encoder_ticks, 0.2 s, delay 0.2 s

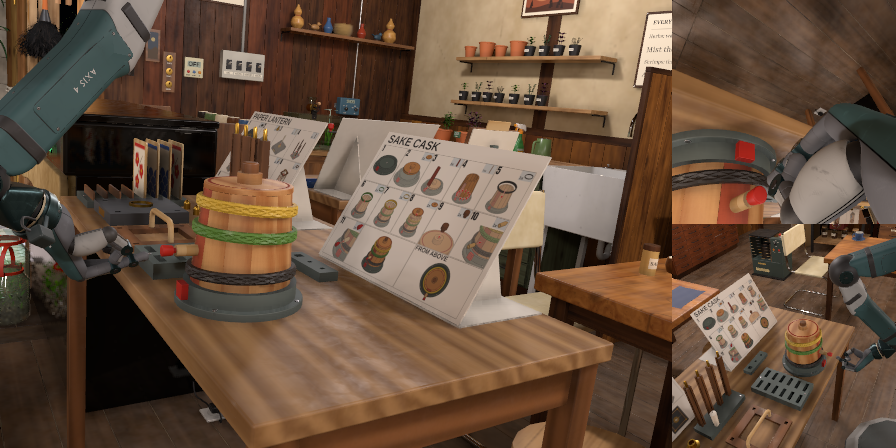R joints -41 100 124 -102 -142, 318 178 84, 95 32 -4, -20 48 -86, 0, tips 23 46 84, 17 50 125, 6 43 76. Torso joints 890. Base. Camera 360 -691 323, 26 94 -20, 96 -25 9
1587,3187,3464,893,431,0,23,46,84,17,50,125,6,43,76,890,0,0,2048

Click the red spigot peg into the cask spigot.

1588,3138,3496,970,417,0,21,44,81,17,47,124,6,43,74,890,0,0,2048
